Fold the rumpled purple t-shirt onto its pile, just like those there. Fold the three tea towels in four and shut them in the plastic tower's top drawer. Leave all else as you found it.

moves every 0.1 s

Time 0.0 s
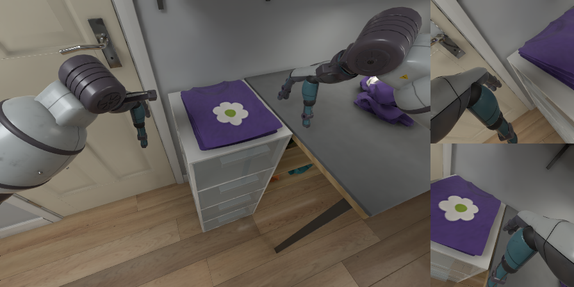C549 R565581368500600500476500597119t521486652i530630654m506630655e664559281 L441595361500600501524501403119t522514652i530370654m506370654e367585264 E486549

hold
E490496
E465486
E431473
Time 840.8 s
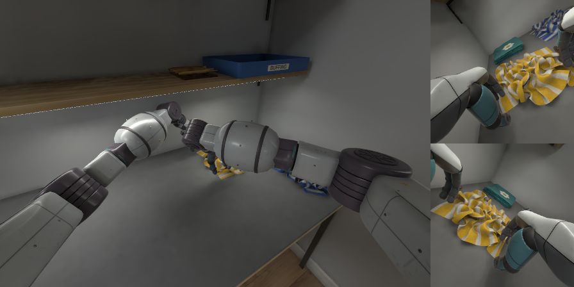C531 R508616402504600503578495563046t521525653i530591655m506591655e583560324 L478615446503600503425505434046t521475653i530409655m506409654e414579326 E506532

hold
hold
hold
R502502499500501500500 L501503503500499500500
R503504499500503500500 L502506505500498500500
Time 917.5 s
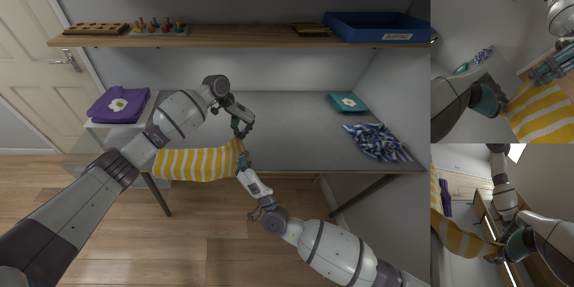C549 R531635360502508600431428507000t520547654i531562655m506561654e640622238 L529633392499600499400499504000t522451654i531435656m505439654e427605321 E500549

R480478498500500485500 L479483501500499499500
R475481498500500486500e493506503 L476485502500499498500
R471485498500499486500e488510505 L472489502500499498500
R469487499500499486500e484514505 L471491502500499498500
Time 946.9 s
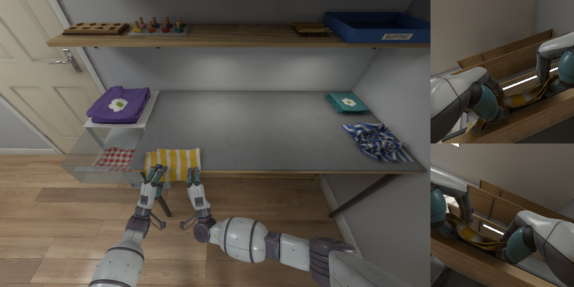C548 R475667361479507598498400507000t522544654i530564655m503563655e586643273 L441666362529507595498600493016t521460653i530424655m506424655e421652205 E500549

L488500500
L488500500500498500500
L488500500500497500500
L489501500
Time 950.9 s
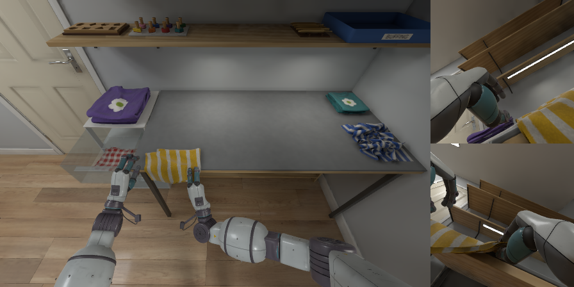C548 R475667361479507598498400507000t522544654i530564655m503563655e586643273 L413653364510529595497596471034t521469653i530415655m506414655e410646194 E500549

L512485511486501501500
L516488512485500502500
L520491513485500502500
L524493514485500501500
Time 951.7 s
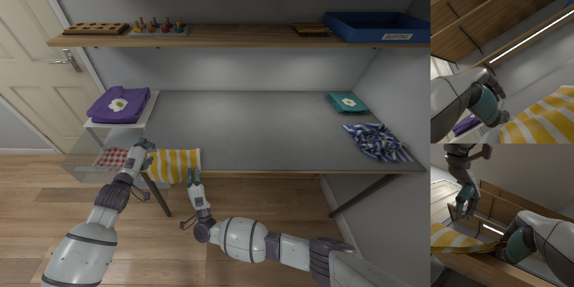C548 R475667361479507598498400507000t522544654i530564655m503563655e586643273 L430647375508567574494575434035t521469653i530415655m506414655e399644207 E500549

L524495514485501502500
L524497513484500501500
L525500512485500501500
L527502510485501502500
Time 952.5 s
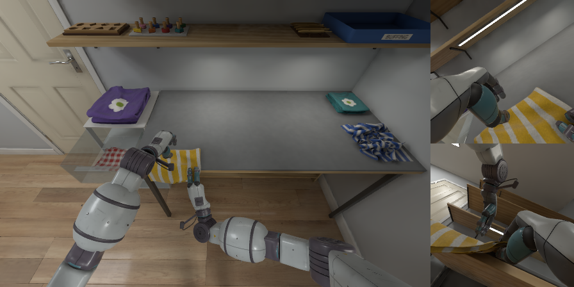C548 R475667361479507598498400507000t522544654i530564655m503563656e586643273 L451650383505593538491538408035t521469653i530415655m506414655e400645239 E500549

L527506508485500502500
Ri498471486 L527507508485501502500
L524509508485501502500
L522514507485500502500
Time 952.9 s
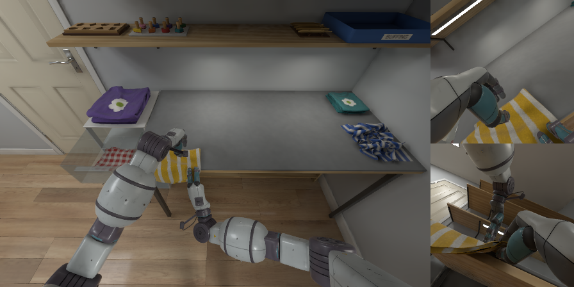C548 R475667361479507598498400507000t522544654i530564655m503563655e586643273 L462653386502599516490517402035t521469653i530415655m506414655e408645256 E500549

Rm504485492 L518521505486500501500
L514524503488500501500
L507517502
hold
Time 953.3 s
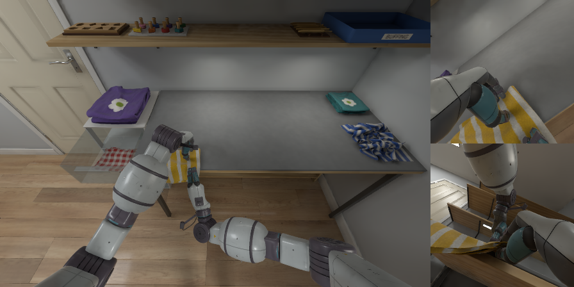C549 R475667361479507598498400507000t523543654i530563655m510563656e586643272 L468662387500600500490500401035t521469653i530415655m506414655e414644264 E500549

L499501499500500500500
hold
L500500500
hold
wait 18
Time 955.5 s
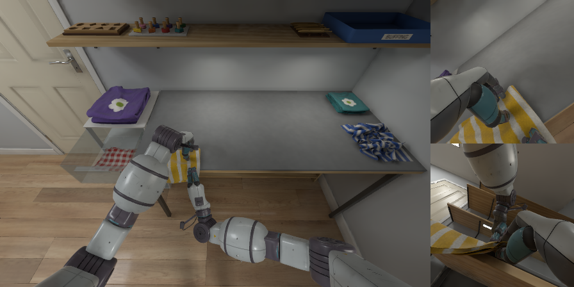C548 R475667361479507598498400507000t523543654i530563655m510563656e586643273 L468662387500600500490500401035t521469653i530415655m506414655e414645264 E500549

Rt503540482i498473487m497485492 L500501500
Rt502528489i499484493m497492494 L500502500
Rt500509497i500501498m498505498 L500503500
Rt499498499i499510499m500512499
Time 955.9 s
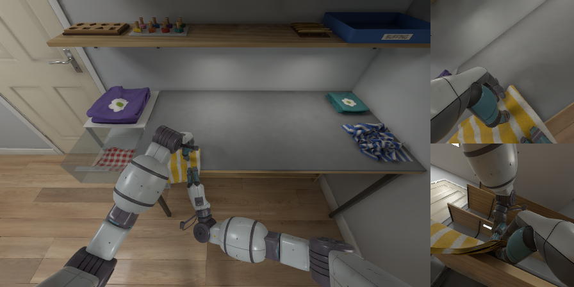C548 R475667361479507598498400507001t523545653i531567655m506568655e586643273 L468663387500600500490500401035t521469653i530415655m506414655e414645264 E500549

Ri498511499m500510499 L500501500
Rt499494501i499510500m499508500
Rt499497500i500504500m500502500 L503501500500501500500
Rt500499500i500499500 L506500500
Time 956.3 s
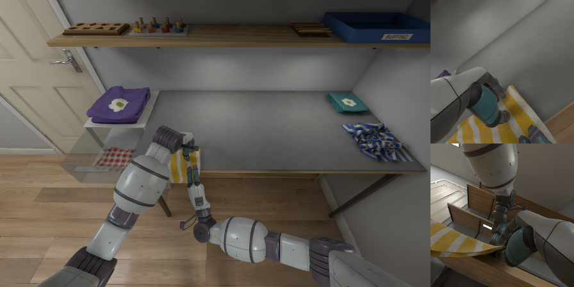C548 R475667361479507598498400507015t521541653i530576654m506576654e586643273 L469663387500600500489500401035t521469653i530415655m506414655e414645264 E500549

L507500501500501500500
Rm500499500 L507500501500501500500
L507500501500502500500
L507500500
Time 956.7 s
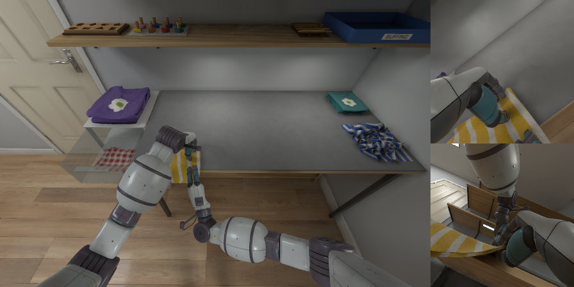C548 R475667361479507598498400507014t521541653i530575654m506575654e586643273 L472663387500600500487500401035t521469653i530415655m506414655e415645265 E500549

L507500500500501500500
L507500500500501500500
L505500501
hold
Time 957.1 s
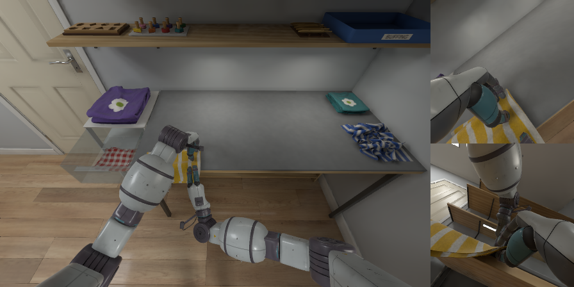C548 R475667361479507598498400507014t521541653i530574654m506575654e586643273 L474663387500600500486500401034t521469653i530415655m506414655e417645266 E500549

L500500500
hold
hold
hold
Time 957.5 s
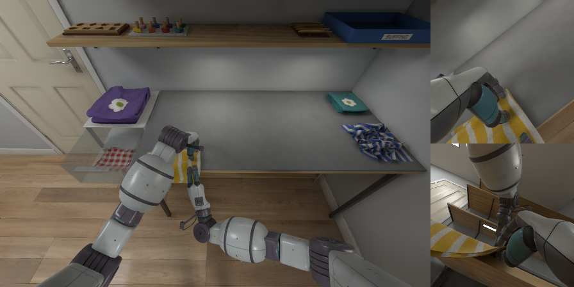C548 R475667361479507598498400507014t521541653i530575654m506575654e586643273 L474663387500600500486500401034t521469653i530415655m506414655e417645266 E500549

hold
hold
L500501500
L500502500
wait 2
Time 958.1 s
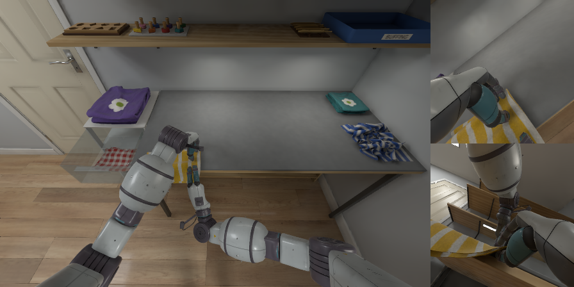C548 R475667361479507598498400507014t521541653i530575654m506575654e586643273 L474663387500600500486500401034t521469653i530415655m506414655e417645266 E500549

L503501500500501500500
L505501501
L506501501499502500500
L506501501i500499500
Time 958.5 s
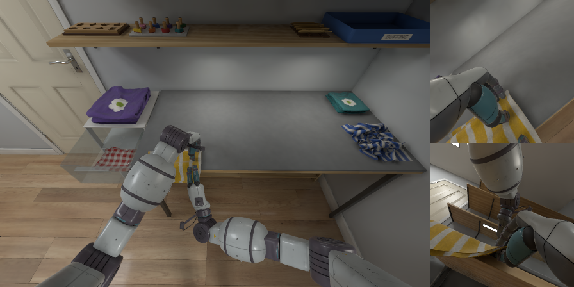C548 R475667361479507598498400507014t521541653i530574654m506575654e586643273 L476663388500600500484500401034t521469653i530415655m506414655e417645266 E500549

L506501501500501500500
L506501501500501500500
L506501501500502500500
L506500501
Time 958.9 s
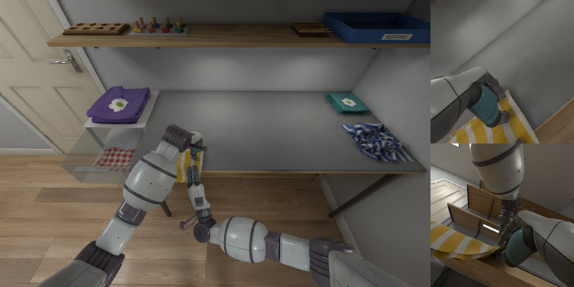C548 R475667361479507598498400507014t521541653i530575654m506575654e586643273 L478663388500600500482500402035t521470653i530415654m506414655e418645267 E500549

L504500500
L502501500i500498501
hold
hold
R500506499t500499500i500502500m500502500 Li501498500
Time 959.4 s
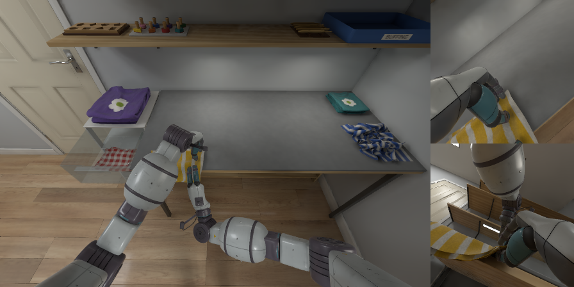C548 R475668361479507598498400507014t521541653i530575654m506575654e586643273 L479663388500600500482500402035t521470653i529415655m506414655e419645268 E500549

R500511495t500495500i500505500m500505500
R501511484t500492500i500508500m500508500e501502495
R502507474t500490500i500510500m500510500
R502506470t500489500i500511500m500511500
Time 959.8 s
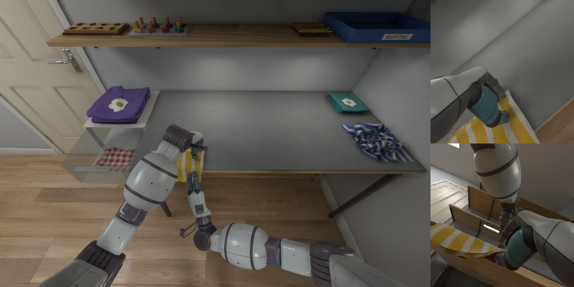C548 R476672353479507597498400507033t521531653i530584654m506585654e586644270 L479663388500600500482500402035t521470653i530415654m506414655e419645268 E500549

R501506469t500489500i500511500m500511500 L501498500
R494506470t500489500i500511500m500511500 L500487500501502500500
R486506473t500490500i500510500m500510500 L497476500502504499500
R480503482t500493500 L488476501501508499500i500501500
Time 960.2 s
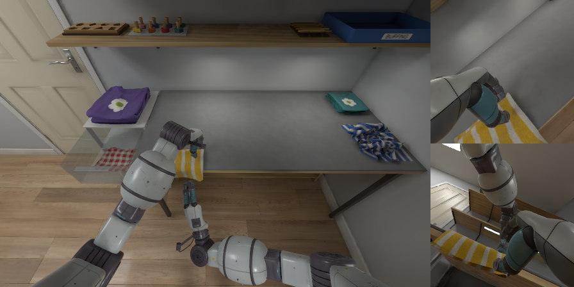C548 R472674341479507597499400507060t521518653i530598654m506599654e585647264 L478657388501600502478502402035t521470653i530413655m506414655e417644269 E500549

R478503491500499500500 L479483501500513500500
R477501496 L475488502500517500500
R478501497500499500500 L475489502500517499500
R478501496500498500500 L476489501499517499500
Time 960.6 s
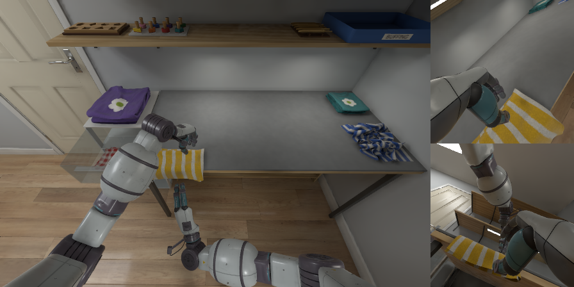C549 R463675339478507597499400507063t521516653i530600654m506600654e578649263 L468651388501600502456502410035t521470653i530415655m506414655e405638271 E500549

R479501496 L476488501499517499500
R479500496 L475487502500517499500
R479501496500499500500 L475489502500517499500
R478501498 L473493501500517499500
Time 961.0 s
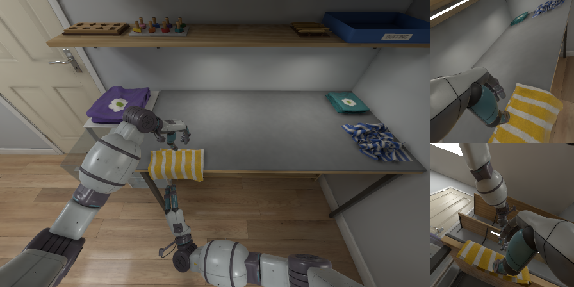C548 R453675337476506597498400506064t521516653i530600654m506600654e570650263 L458646389501600502435502424035t521470653i530415655m506414655e394631273 E500549

R479501501 L471498501499517499500
R479500502 L470500501499517500500
R480500502 L469500501499517500500
R480500501 L470500501500517499500
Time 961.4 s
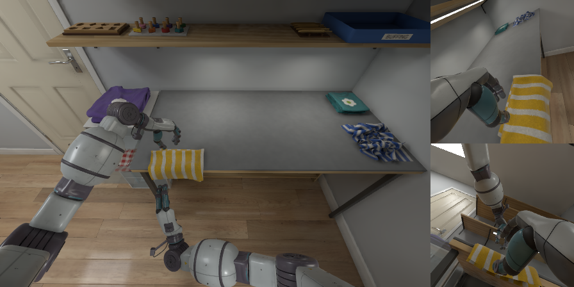C548 R444675338476506597498400506064t521516653i530600654m506600654e562651263 L446646388501600501418502443035t521470653i530415655m506414655e385624275 E500549

R480501501e482499504 L470500501500516499500
R480500501 L470500501499516500500
R480500503 L471500501499517500500
R483500504 L474504501499516500500
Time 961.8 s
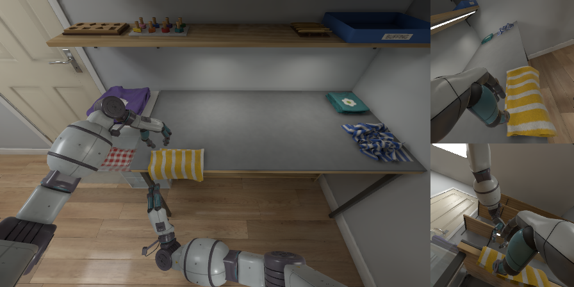C548 R436675339476506597499400506064t521516653i530600654m506600654e553650265 L433646389502600501407502465035t521470653i530415655m506414655e379618277 E500549

R486500505 L477506500500514500500
R489500505 L479508500500513500500
R489500505 L479508501499513500500
R489500506 L478508501499513500500
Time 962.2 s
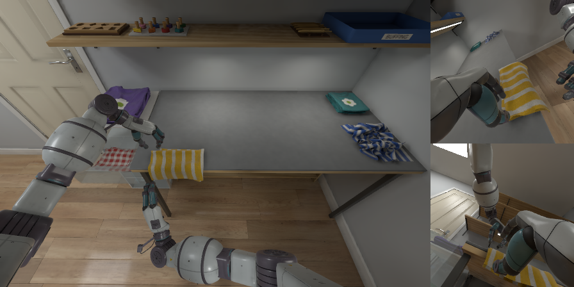C548 R431675341476506597498400506064t521516653i530600654m506600654e547650266 L424650389503600500401503484035t521470653i530415655m506414655e377615280 E500549

R489500506 L480508500500512500500
R493500504 L487504500500508501500
R498500501
hold
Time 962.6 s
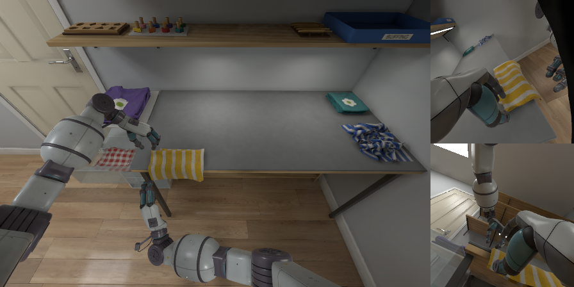C548 R428675342476507597498400506064t521516653i530600654m506600654e544649266 L420651388502600500400502493035t521470653i530415655m506414655e377612283 E500549

hold
hold
hold
R496498505500507500500t500497500i500503500m500502500 L502505500500501500500t500503500i500497500m500497500
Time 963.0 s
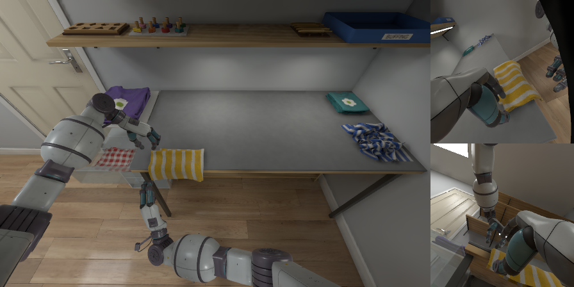C548 R429675343477507597498400506064t521516653i530600654m506600654e544649266 L420651389502600500400502493035t521470653i530414655m506414655e377612283 E500549

R493496510500514500500t500494500i500506500m500506500 L505510500500502500500t500506500i500494500m500494500
R492496511500512500500t500491500i500509500m500509500 L505511500500502500500t500505500
R495499511499507499500t500490500i500510500m500510500 L503509500500502500500
R497499511499505500500t500489500i500510500m500510500 L503508500500502500500
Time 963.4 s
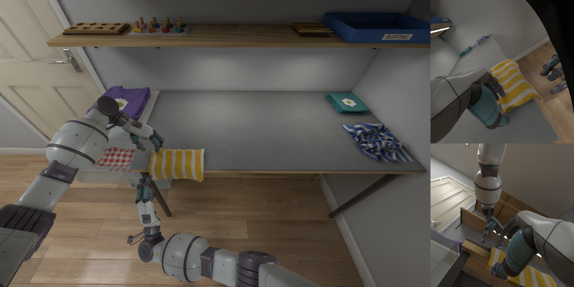C548 R427674348491507599499400507085t521506653i530611654m506611654e533648264 L422656389502600500400502497046t521475653i530409655m506409655e379613283 E500549

R498499511500504500500i500507500 L504508500500502500500
R498500511500503500500e489495507 L502505500
R499501512e493494511
R499500512e495494512
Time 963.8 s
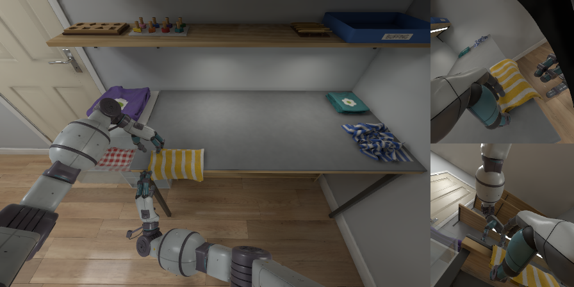C548 R426674353495507600500400507096t521499653i530616654m506616654e528646267 L422657389502600500400502498046t521475653i530409655m506408655e380614284 E500549

R499499512500501500500e495494511 L500501500
R499500512e495495509 L501504500
R500500513 L501506500
R501500514 L500506500
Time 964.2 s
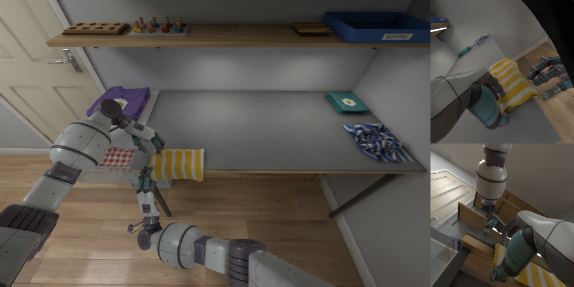C548 R426673358496506600500400506096t521499653i530616654m506616654e525644271 L422659389502600500400502498046t521475653i530409655m506408655e380614284 E500549

R500500514 L500508500
R500500514 L500508500
R500499513 L500507500
R500500513 L499505500
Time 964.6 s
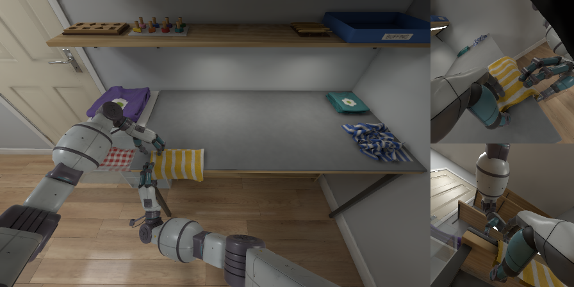C548 R426673364496507600500400507096t521499653i530616654m506616654e523642274 L422662389502600500400502498046t521475653i530409655m506409655e380615283 E500549

R500500512 L500504500
R500500512 L500503500
R500501512 L500503499
R500500512 L500502500
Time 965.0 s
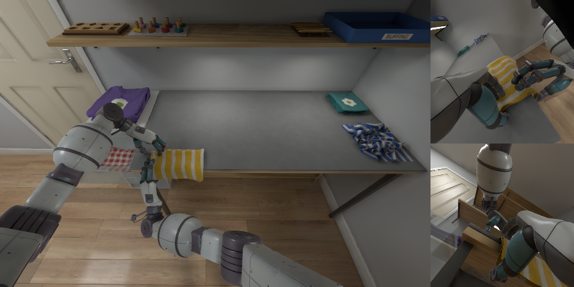C548 R426674369496506600500400506096t521499653i530616654m506616654e521640276 L422663389502600500400502498046t521475653i530409655m506409655e381616283 E500549

R500500511 L500503500
R500499507
hold
Li499500500
